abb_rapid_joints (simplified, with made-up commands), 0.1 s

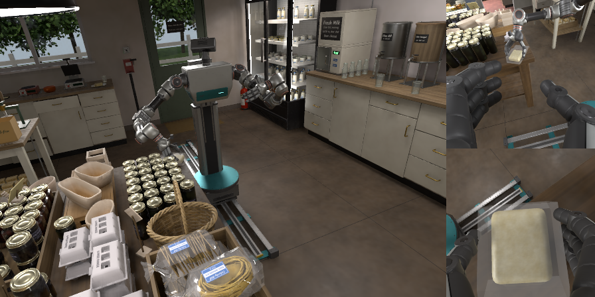R joints 13 55 -8 82 -91 73 -154, 558 -428 35, 34 52 -79, 84 -54 1, 102, tips 0 -62 145, 23 49 146, 0 58 147, -23 58 147. L joints 53 21 -24 81 -76 90 -157, 573 66 339, -14 -93 -35, -95 22 -22, 50, tips 0 35 145, 23 -33 146, 0 -33 146, -23 -33 146. Torso joints 678. Base. Camera 2130 -688 830, -84 31 -44, 38 92 -8
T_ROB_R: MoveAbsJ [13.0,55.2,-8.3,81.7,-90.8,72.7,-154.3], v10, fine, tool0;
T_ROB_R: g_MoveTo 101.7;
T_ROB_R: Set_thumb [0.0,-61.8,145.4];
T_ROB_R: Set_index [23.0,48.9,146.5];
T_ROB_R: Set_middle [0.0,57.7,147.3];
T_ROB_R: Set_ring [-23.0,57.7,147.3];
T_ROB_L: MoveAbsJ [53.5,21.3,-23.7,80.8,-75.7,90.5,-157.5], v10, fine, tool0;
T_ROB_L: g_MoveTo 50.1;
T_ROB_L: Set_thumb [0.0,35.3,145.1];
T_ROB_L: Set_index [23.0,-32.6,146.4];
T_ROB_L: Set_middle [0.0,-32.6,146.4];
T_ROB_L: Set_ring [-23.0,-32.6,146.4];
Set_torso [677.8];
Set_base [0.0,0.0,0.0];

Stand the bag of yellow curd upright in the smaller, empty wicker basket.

T_ROB_R: MoveAbsJ [13.0,55.2,-8.4,81.6,-90.8,72.8,-154.2], v10, fine, tool0;
T_ROB_R: g_MoveTo 81.0;
T_ROB_R: Set_thumb [0.0,-48.7,145.4];
T_ROB_R: Set_index [23.0,36.7,145.5];
T_ROB_R: Set_middle [0.0,50.0,147.0];
T_ROB_R: Set_ring [-23.0,50.0,147.0];
T_ROB_L: g_MoveTo 50.4;
T_ROB_L: Set_thumb [0.0,35.6,145.1];
T_ROB_L: Set_index [23.0,-32.2,146.2];
T_ROB_L: Set_middle [0.0,-32.2,146.2];
T_ROB_L: Set_ring [-23.0,-32.2,146.2];
